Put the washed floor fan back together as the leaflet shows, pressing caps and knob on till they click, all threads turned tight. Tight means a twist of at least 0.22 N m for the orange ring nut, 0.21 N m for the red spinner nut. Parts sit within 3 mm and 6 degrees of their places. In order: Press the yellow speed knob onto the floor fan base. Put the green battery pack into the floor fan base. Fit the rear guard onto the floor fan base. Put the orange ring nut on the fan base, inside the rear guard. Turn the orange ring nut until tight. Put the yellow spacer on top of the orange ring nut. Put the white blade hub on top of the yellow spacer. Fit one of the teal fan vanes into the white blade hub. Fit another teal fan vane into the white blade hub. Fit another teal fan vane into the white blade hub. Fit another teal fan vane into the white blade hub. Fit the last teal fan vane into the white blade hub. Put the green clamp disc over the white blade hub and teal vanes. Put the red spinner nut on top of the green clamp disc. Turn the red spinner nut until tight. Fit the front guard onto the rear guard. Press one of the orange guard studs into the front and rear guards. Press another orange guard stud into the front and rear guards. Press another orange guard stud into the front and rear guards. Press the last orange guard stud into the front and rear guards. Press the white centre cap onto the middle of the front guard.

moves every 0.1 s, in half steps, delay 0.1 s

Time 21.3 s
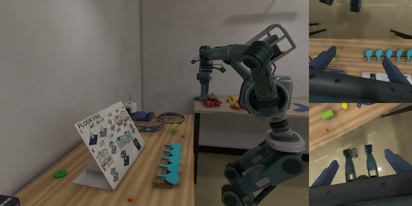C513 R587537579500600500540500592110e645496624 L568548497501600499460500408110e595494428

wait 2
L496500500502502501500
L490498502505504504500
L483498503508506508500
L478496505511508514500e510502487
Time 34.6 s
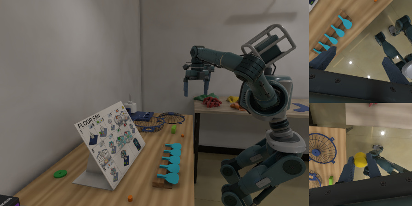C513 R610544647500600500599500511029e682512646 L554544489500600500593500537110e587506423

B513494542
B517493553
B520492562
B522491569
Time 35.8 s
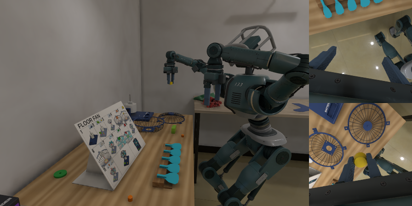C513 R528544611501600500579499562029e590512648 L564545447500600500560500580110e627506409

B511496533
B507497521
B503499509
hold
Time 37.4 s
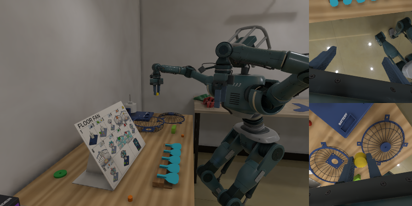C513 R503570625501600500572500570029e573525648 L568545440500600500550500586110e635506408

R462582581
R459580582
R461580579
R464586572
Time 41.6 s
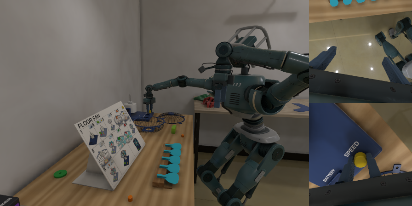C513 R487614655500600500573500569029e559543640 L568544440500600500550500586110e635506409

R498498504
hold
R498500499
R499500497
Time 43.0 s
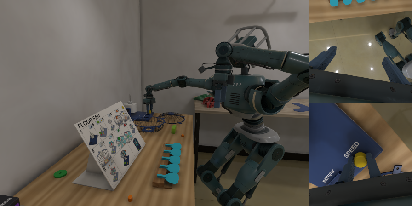C513 R487615655500600500572500569029e559543640 L568545440500600500550500586110e635506409

R498512499
R498514499
R498518499
R498522499
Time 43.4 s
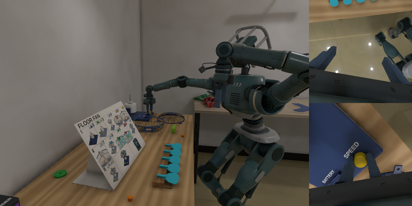C513 R487616655499600500573500569029e559544639 L569544439500600500550500586110e635506408

R498526499
R498530499
R498536499
R498540499
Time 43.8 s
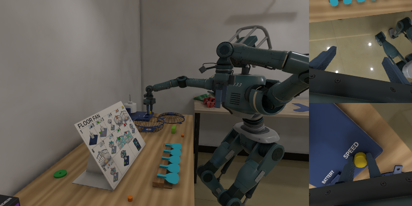C513 R487616656499600500573500569029e558544639 L569545439500600500550500586110e635506408

R498544499
R497508501
hold
hold
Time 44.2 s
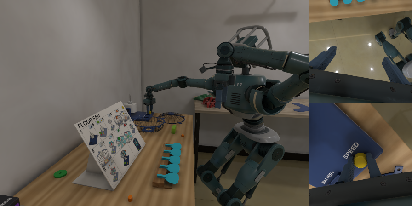C513 R487616656499600500573501569029e559544639 L569545439500600500550500586110e635506408

hold
hold
hold
R498502499
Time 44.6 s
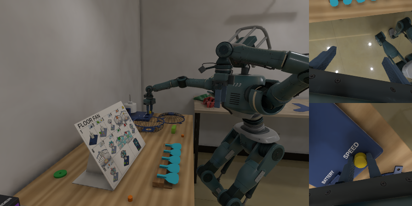C513 R487616656500600499572501569029e559544640 L568544439500600500550500586110e635506409

R498500499
R498498499
hold
hold
hold
hold
hold
R498496499
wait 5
R500500500
hold
hold
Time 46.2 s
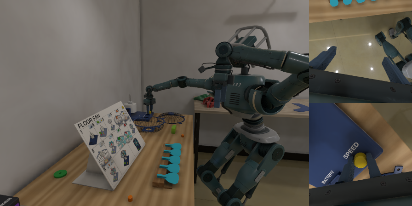C513 R487616656499600500572501569029e559544640 L568544440500600500550500586110e635506409

hold
R500500500500500500516
hold
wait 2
R501488498
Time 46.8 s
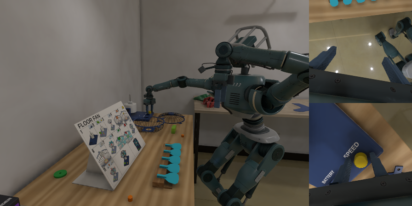C513 R487616655499600499572501569045e559544640 L568545440500600500550500586110e635506408

R501458492500502500500
R511440474500508500500
R526450441500516500500
R539470417500524500503
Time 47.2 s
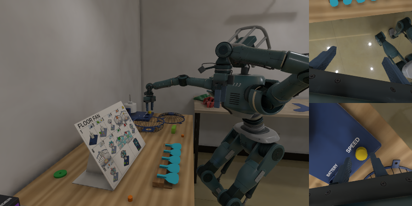C513 R488609653499600500574501567045e562540643 L568545440500600500550500586110e635506409

R546484400500530500500
R553492390498534499500
R553492386498534499500
R554492384499536497500e507488503
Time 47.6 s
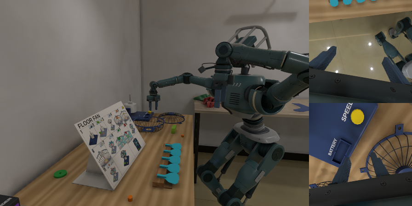C513 R498604633499600500586501550048e571538650 L568545440500600500550500586110e635506409

R554492384499536497500
R554492384498534499500
R554492384498534499500
R555494386498534499500
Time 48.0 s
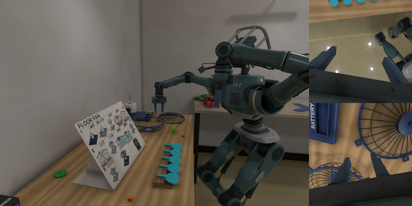C513 R510602608499600501596501526048e572536650 L568545440500600500550500586110e635506409

R554494384499536497500e464480469
R553492386499536497500e457472459
R554492384498534499500e454470451
R554496388498534499500e451476443
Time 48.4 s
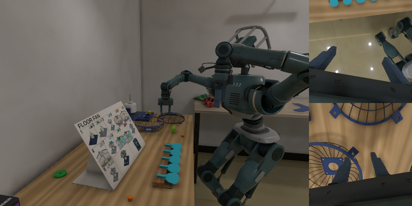C513 R521600584500600501600500501048e564532643 L568544440500600500550500586110e635506409

R552514394498534499500e448482435
R543534408498530499500e449492432
R528552442498518499500
R511556476
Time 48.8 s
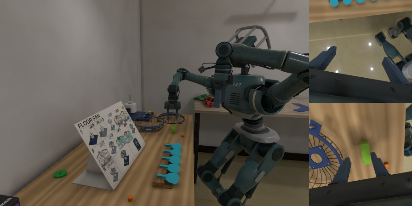C513 R532603561500600501597500477048e553527630 L568545440500600500550500586110e635506408

R502538496500502500500
hold
hold
hold
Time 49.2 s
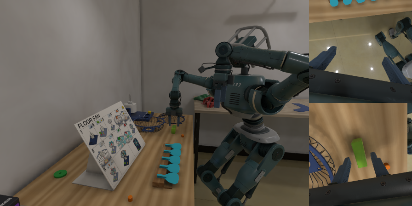C513 R533611558500600501597500474048e550530626 L568545440500600500550500586110e635506409

hold
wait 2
R498516504498500499492
R499532506
R499538506
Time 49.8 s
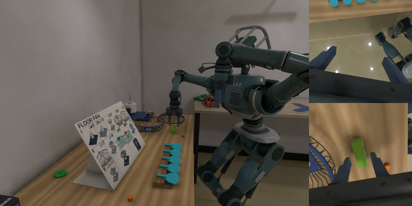C513 R533612558500600500597500474043e550531627 L568545440500600500550500586110e635506409

R499532502
R500520500
hold
hold
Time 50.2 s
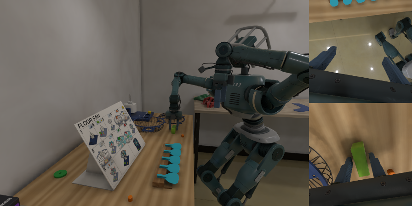C513 R533619559500600500597500474040e549534626 L568545440500600500550500586110e635506409

R500500500500500500461
hold
hold
hold
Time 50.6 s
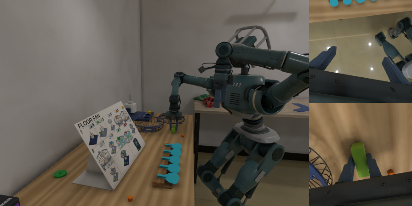C513 R533619559500600500597500474025e549534626 L568545440500600500550500586110e635506409

hold
hold
R500470500
R497438501
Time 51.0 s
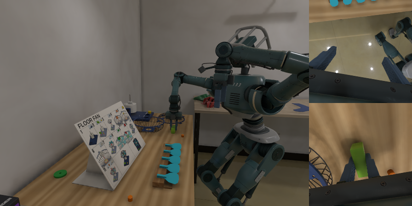C513 R533618559500600500597500474024e549534626 L568545440500600500550500586110e635506409

R483412508e519464517
R467406520e523462521
R442422538500498500500e522476520
R420450552e516492518
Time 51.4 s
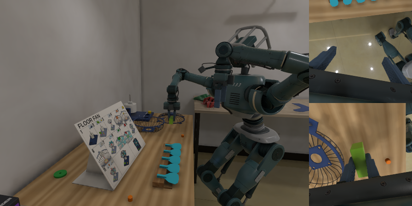C513 R528600562500600500597500475024e553528630 L568545440500600500550500586110e635506409

R407478562500498500500e508504512
R403496566500496500500e500510504
R409502571e497512501
R414504580502496501500e499512502
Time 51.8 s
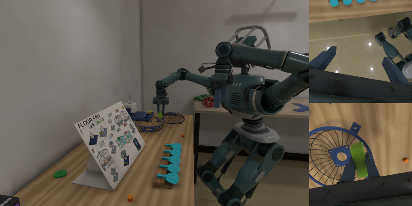C513 R508596576501600499597499477024e555528633 L568545440500600500550500586110e635506408

R423502589e502512505 L500500500
R434504595501498503500e503510508
R446504603501498503500
R456502609502496501500
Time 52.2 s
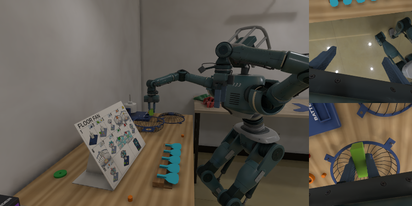C513 R493596595501600499598499479024e556530634 L568544440500600500550500586110e635506409

R466502612502496501500
R471506614
R474516607502498501500
R478530595502496501500
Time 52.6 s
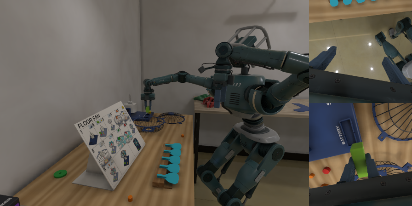C513 R485598619500600499598499481024e558533637 L568545440500600500550500586110e635506408

R485544563
R494550528
R499534506
hold
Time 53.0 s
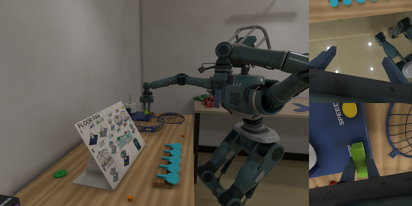C513 R483607630500600500598500482024e557538637 L568545440500600500550500586110e635506408

R500500500
hold
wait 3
R499500497
R500504496498500499500
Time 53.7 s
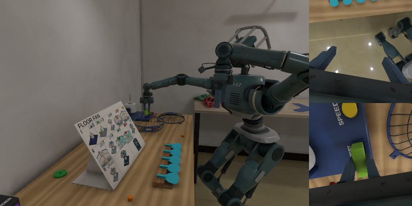C513 R483607630500600500598500482024e556539637 L568545440500600500550500586110e635506408

R502508496
R502510496498498499500
R501510498
R501510498
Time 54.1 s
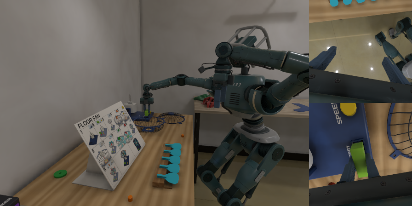C513 R483609630501600499598499483024e556540636 L568545440500600500550500586110e635506408

R500510500
R500512500
R500500500500500500500
hold
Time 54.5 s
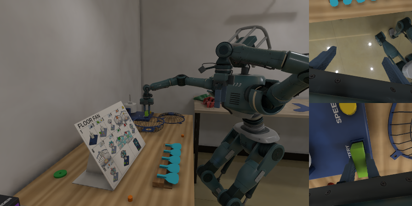C513 R483610629500600498599500483024e556540636 L568545440500600500550500586110e635506408

hold
hold
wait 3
R500504500
R500508500
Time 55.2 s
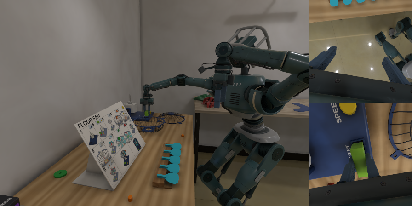C513 R483610629500600498599500483024e556540636 L568545440500600500550500586110e635506408

R502512501
R502514501
R500502500500500500500
R500500500503500499500
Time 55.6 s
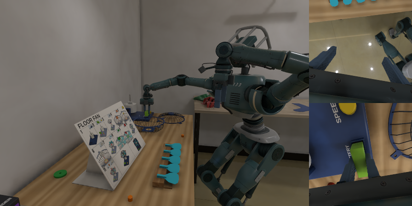C513 R483610629500600497599500483024e556541637 L568545440500600500550500586110e635506408

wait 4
R500502500
hold
R500504500
R497504501
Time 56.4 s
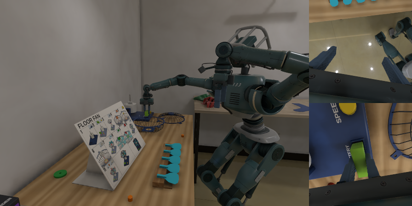C513 R483610629500600498599500483024e556540637 L568545440500600500550500586110e635506408

R497504503
R502504501
R507504499
R506504501
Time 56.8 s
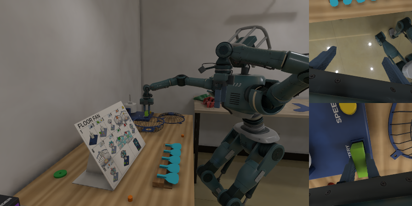C513 R483610629500600498599500483024e556541636 L568545440500600500550500586110e635506408

R503504503
R497504501
R495504498
R497504497503500499500
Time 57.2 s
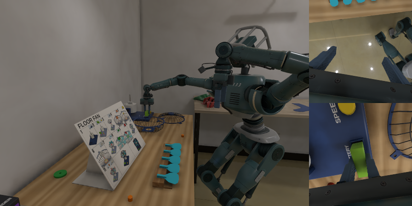C513 R483610629500600498599500483024e556541636 L568545440500600500550500586110e635506408

hold
R503504503
R500504509
R501504507
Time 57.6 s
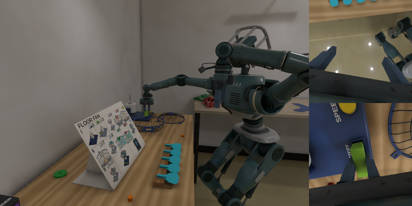C513 R483610629500600498598500483024e556540636 L568545440500600500550500586110e635506408

R502504501
R501504498
hold
hold
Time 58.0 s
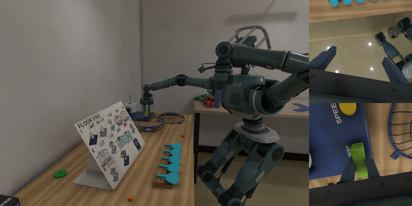C513 R483610630500600498598500483024e556541637 L568545440500600500550500586110e635506408

R500506500
R500510500
R502514501
R502518501
R500502500500500500500
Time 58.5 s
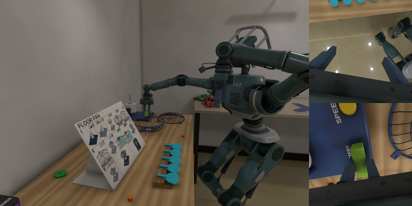C513 R483610630500600497598500483024e556541637 L568545440500600500550500586110e635506408

R500500500503500499500
hold
hold
hold
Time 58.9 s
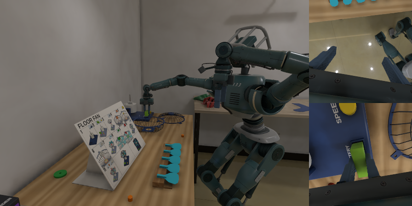C513 R483610630500600498598500483024e556541637 L568545440500600500550500586110e635506408

hold
R500502500
R500504500
R499504502
R497504503
R502504501
R505504498
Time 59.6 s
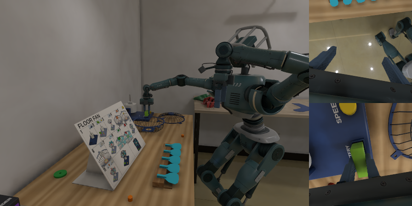C513 R483610630500600498598499483024e556541636 L568545440500600500550500586110e635506408

R506504501
R502504505
R498504504
R495504498
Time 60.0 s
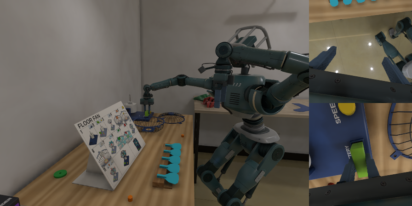C513 R483610630500600498598500483024e557541637 L568545439500600500550500586110e635506408

R495504496
R502504496
R503504503
R500504509
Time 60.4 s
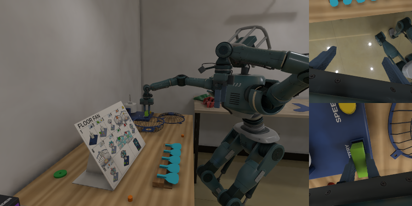C513 R483610629500600498598500483024e556541637 L568545440500600500550500586110e635506408

hold
R500504500
R500500496
hold
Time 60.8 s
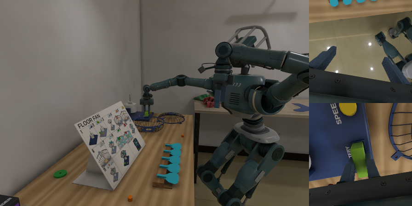C513 R483611630500600498598500483024e556541637 L568545440500600500550500586110e635506408

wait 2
R500502500
R500506500
R500508500
R500510500
